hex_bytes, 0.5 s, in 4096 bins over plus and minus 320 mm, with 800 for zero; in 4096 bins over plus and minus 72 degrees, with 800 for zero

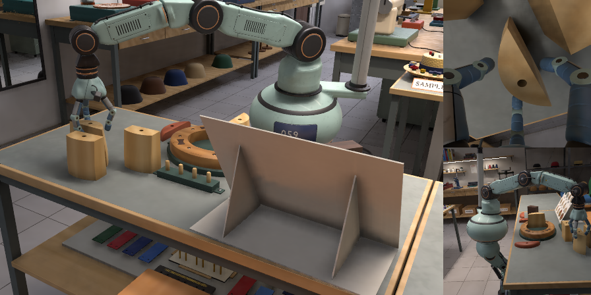R -369 487 1278, 0 100 0, -100 0 0, 71, tips 0 -43 147, 38 22 147, -38 22 147. Base. Camera 591, 1 39 92, 100 -2 0

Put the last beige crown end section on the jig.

800800800800800800BBE80083880079D7C28018377DD802800800800
